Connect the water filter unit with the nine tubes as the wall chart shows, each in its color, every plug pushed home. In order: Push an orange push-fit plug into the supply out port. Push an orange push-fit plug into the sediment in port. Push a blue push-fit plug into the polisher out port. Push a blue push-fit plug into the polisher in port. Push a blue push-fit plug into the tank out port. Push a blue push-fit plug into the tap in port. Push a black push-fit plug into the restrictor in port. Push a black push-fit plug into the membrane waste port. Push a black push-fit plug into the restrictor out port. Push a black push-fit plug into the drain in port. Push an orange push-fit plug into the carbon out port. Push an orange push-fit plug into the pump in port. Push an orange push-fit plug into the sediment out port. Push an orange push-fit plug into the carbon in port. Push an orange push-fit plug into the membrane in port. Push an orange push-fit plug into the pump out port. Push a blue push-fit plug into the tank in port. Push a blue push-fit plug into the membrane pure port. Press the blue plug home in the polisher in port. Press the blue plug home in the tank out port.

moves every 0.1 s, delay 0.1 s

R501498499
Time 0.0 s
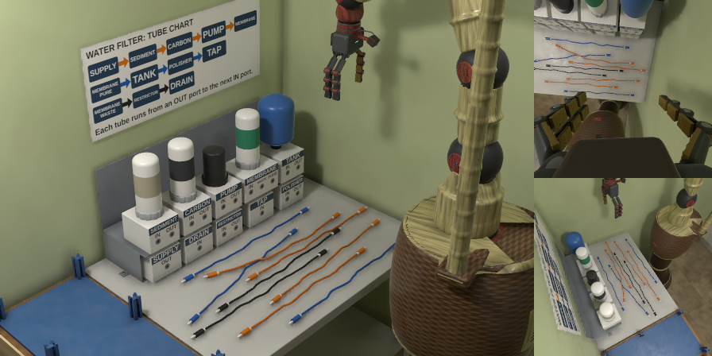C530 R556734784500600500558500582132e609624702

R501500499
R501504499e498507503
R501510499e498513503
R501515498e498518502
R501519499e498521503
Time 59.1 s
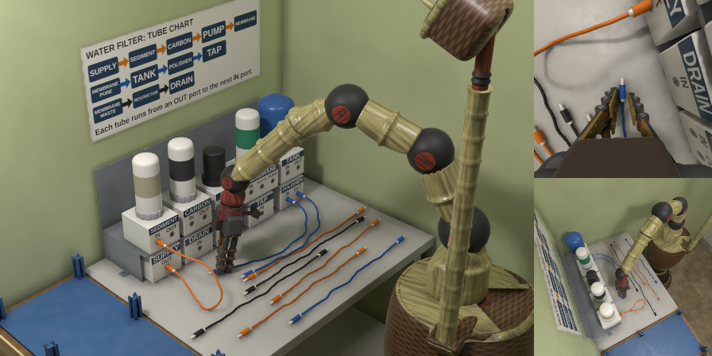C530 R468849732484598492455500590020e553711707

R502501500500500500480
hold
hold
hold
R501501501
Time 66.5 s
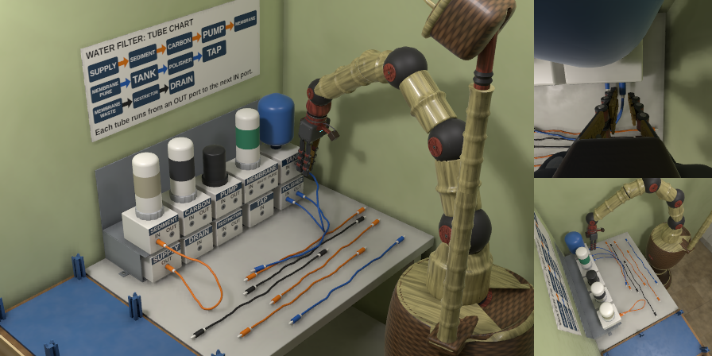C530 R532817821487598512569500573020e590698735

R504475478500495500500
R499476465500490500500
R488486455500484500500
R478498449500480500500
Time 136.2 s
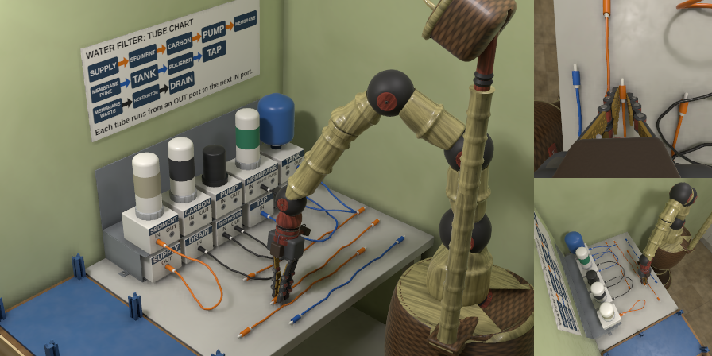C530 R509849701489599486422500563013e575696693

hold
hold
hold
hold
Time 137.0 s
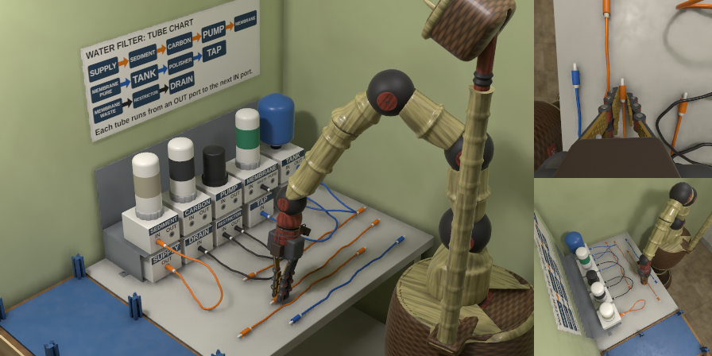C530 R509848701489598487422500563012e576695692

R490448512500506500500
R483442518500509500500
R478442523500511500500
R471450530499516499500
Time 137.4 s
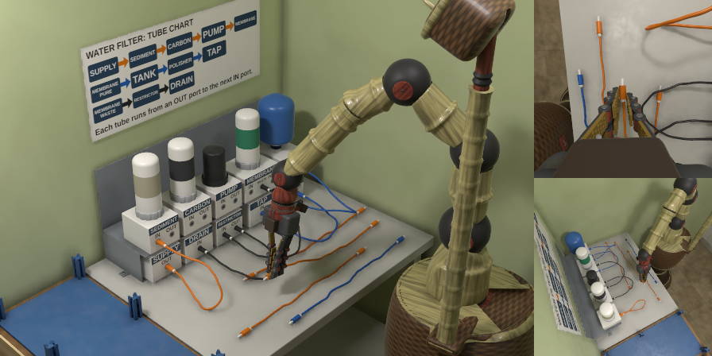C530 R504828706487598488428499569012e585687691

R465460535500521500500
R465474536500527500500
R469483532500533500500
R476491525501535500500
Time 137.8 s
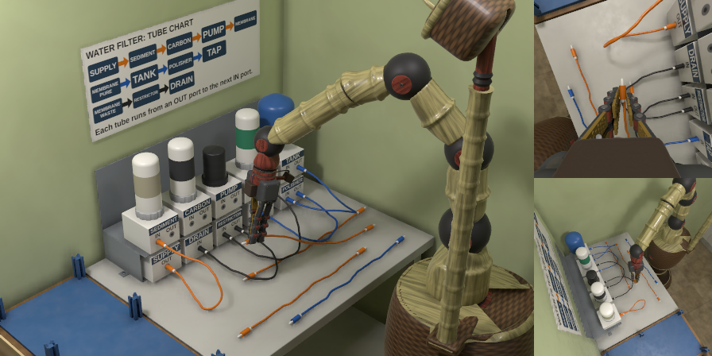C530 R490812720485598491451500587012e583686694

R481494520501536501500
R485498516501536501500
R487500514501536500500
R486502514501536500500
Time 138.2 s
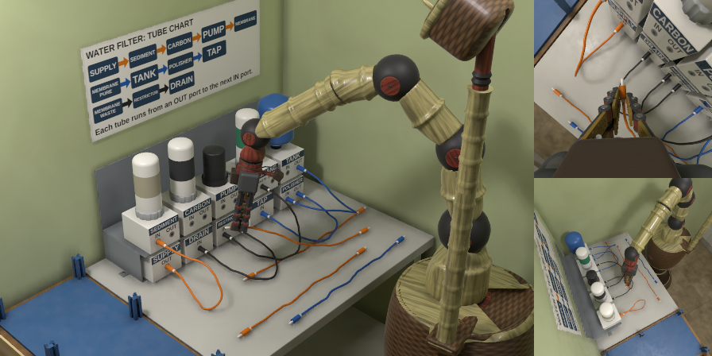C530 R481810729483598500501500600012e578688696

R485504515500535501500
R483507518500534501500
R482510521500531500500
R481512520500522500500
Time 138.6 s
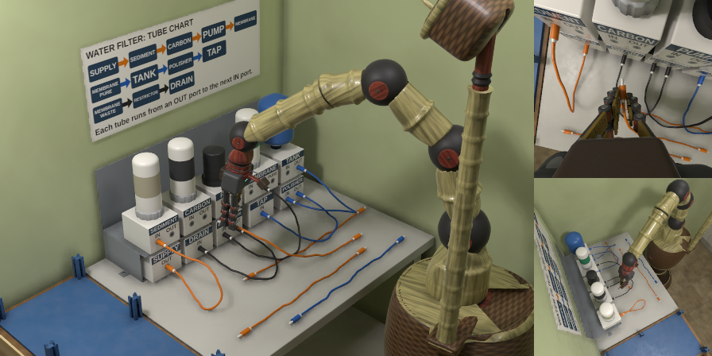C530 R474812735485598508550500587012e571692697

R483512517501513501500
R492507510
hold
R502497500500500501500
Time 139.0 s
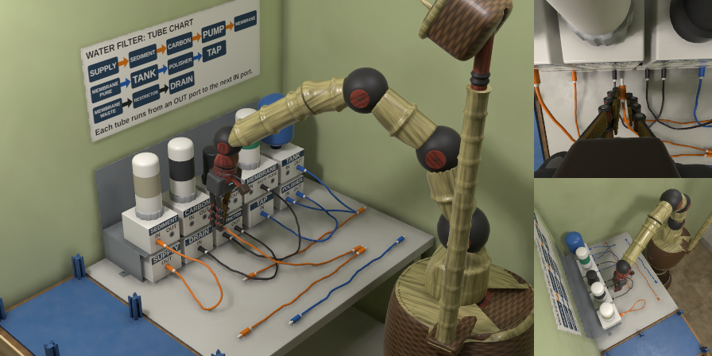C530 R467818742488598512568500573012e563698701

hold
R501499500
R500499501
R497497504
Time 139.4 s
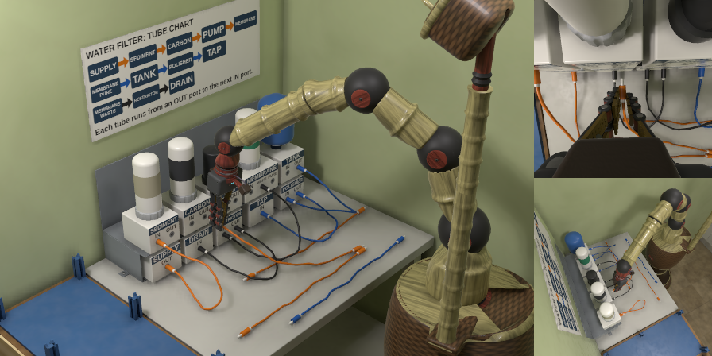C530 R467817742487598512568500573012e563698701

R493496508499501500500
R492497509
R493498509
R494498508
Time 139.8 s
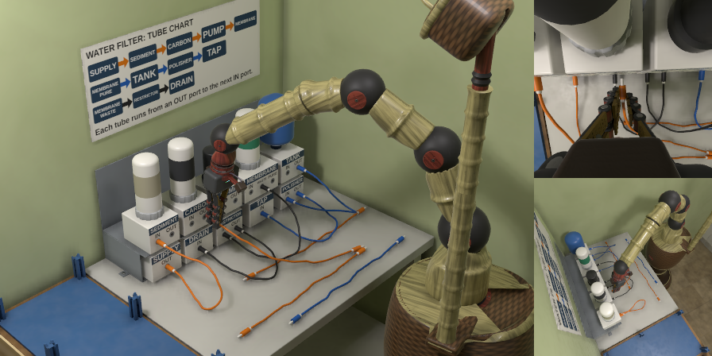C530 R464817745487599511569501573012e560700703

R494497508501500501500
R492497509502500502500
R489496511503499503500
R486496513504499504500
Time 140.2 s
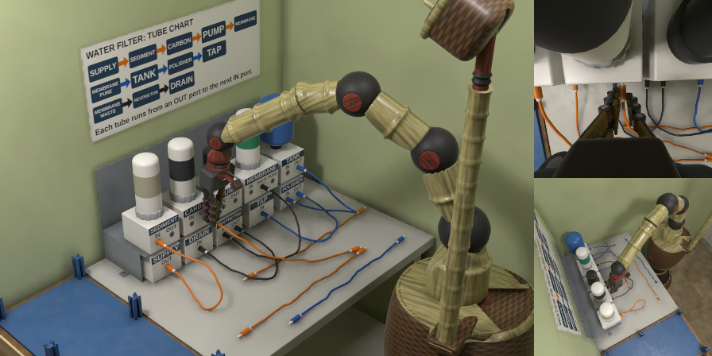C530 R462817748488599512569500573012e558702704

R485495515504500505500
R485495514
hold
R493495506502500504500
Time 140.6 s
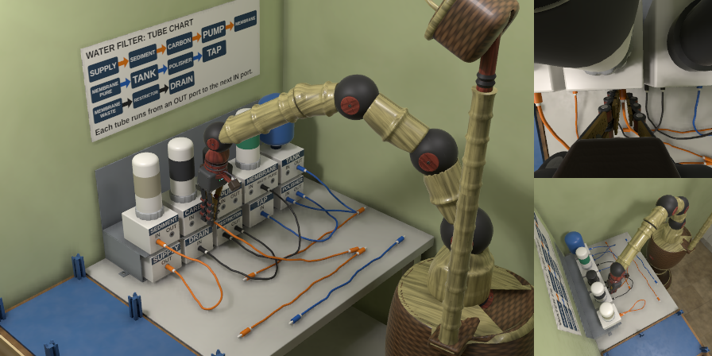C530 R460817749488598513569499573012e556704705

R498496501500500502500
R502496498
R506497495499500501500
hold
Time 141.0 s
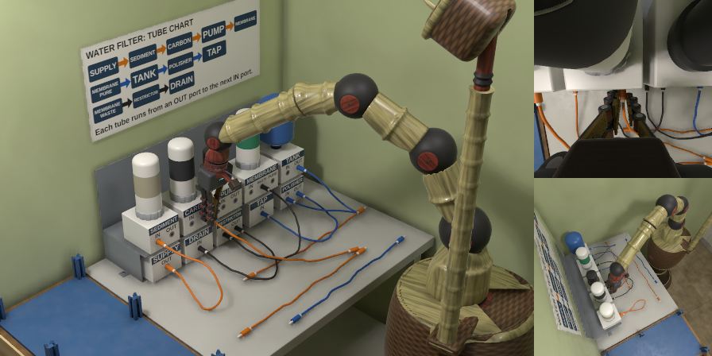C530 R460817749487598512569500573012e557703705

hold
R506497496500500499510
R506497496500500499508
hold
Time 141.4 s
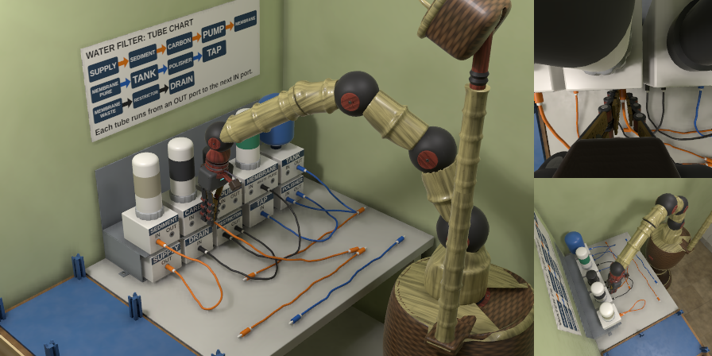C530 R460817749487598512569500573012e558701704

hold
hold
hold
R501499501
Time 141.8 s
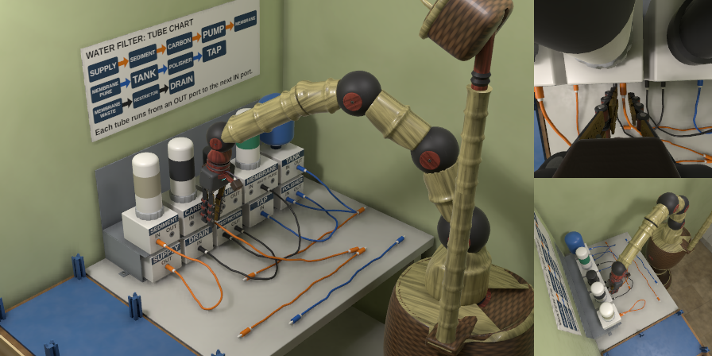C530 R462816747487598512568500573020e559701704

R505490498
R513479493500502500500
R528474492500508500500
R542477495500515500500
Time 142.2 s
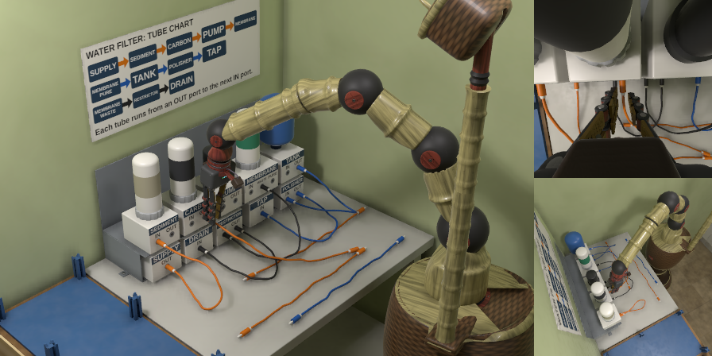C530 R463813746488599512569500572020e561698702

R555488502500522500500
R562499508500528500500
R565506510499531499500
R564506510499532499500
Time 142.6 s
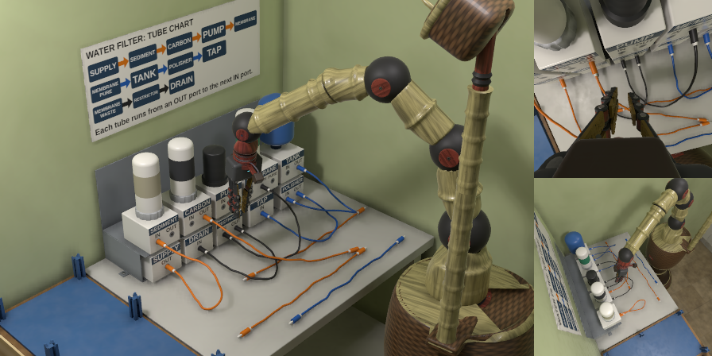C530 R485808746491598515588501548020e576689699

R565506510500532499500
R566505510500532499500
R566507510500532499500
R565509510500533499500
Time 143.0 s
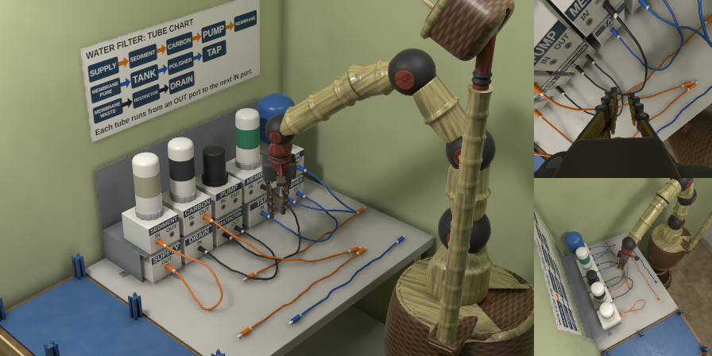C530 R512811750498599517600501504020e590684697

R564514509500533498500
R563517509500533498500
R562521509500533498500
R560524509500533499500
